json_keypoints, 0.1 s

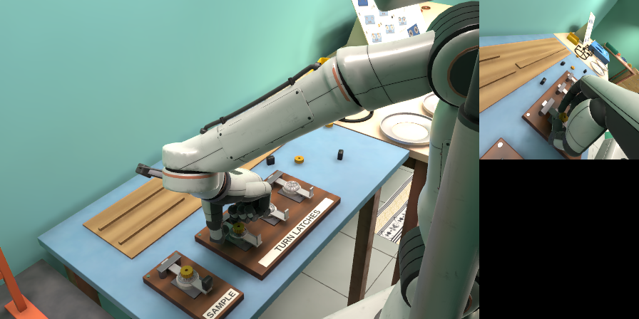R 400 207 43, 1 -1 -100, 58 -82 1, 7, tips 25 47 154, 25 88 157, 9 62 105, -14 57 94, -30 55 85. Base. Camera -288 490 736, 75 -34 -57, -44 -90 -4
{"arm": {"points": [399.2, 208.1, 163.1, 392.3, 218.4, 43.0, 407.9, 196.2, 43.3], "thumb": [25.2, 46.6, 154.3], "index": [25.2, 88.2, 156.7], "middle": [9.2, 61.9, 105.2], "ring": [-13.7, 56.9, 93.8], "little": [-30.2, 55.4, 84.7]}, "base": [0.0, 0.0, 0.000]}

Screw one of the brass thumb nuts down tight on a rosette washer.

{"arm": {"points": [387.1, 194.5, 162.5, 379.4, 205.4, 42.5, 395.2, 182.8, 42.6], "thumb": [24.7, 45.6, 154.0], "index": [24.9, 87.4, 156.5], "middle": [9.1, 61.9, 105.0], "little": [-29.8, 55.5, 84.4]}, "base": [-0.1, -0.1, 0.000]}
